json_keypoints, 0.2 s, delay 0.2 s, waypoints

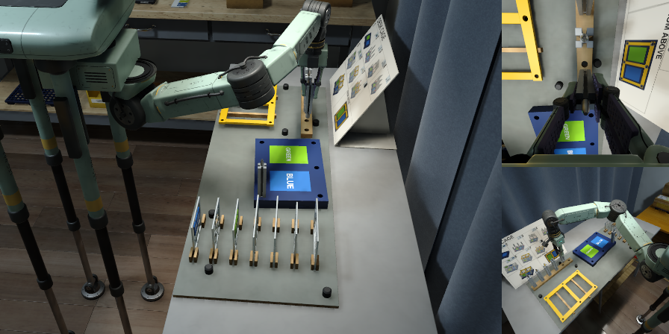R 704 225 965, 0 0 -100, 100 0 0, 21. Base. Camera 636 -1171 1767, -6 78 -62, 100 8 0
{"arm": {"points": [703.4, 224.5, 1085.4, 683.1, 224.8, 965.3, 724.5, 224.9, 965.5]}, "base": [0.0, 0.0, 0.000]}

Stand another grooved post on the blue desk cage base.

{"arm": {"points": [710.5, 139.8, 1092.5, 694.5, 140.0, 972.5, 727.0, 140.1, 972.6]}, "base": [-0.8, -0.8, 0.000]}
